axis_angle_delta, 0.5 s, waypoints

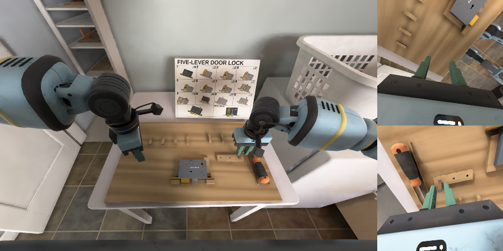R 481 -214 813, 0 0 -100, -1 100 0, 20. L 428 153 909, 0 0 -100, -94 -34 0, 46. Base. Head 0 48. Camera 204 0 1277, 67 0 -74, 0 -100 0

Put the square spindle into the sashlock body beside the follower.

right position: -0.1 0.0 0.7; gripper: 0.0
base: 0.0 0.0 0.0
head: 0.1 0.0
